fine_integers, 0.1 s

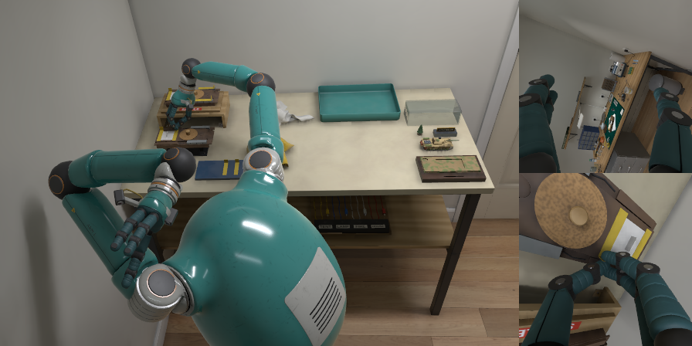R 611 -433 84, 23 36 -90, 45 79 43, 0, tips 0 -3 142, 12 3 145, -12 3 145. L 27 301 473, -24 96 -13, 32 -5 -95, 126, tips 0 75 145, 12 -74 147, -12 -74 147. Camera -477 577 1131, 43 -60 -68, -85 -53 -7
61067,-43304,8407,7593,28393,6291,0,0,-266,14246,1152,282,14546,-1151,305,14453,2655,30144,47342,-16359,-4665,-441,12610,0,7514,14545,1152,-7408,14653,-1152,-7408,14653

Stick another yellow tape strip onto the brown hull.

61083,-43295,8199,7600,28423,6260,0,0,586,13763,1152,-630,14101,-1151,-365,14124,2718,30139,47345,-16353,-4673,-425,12610,0,7515,14543,1151,-7410,14652,-1151,-7410,14652
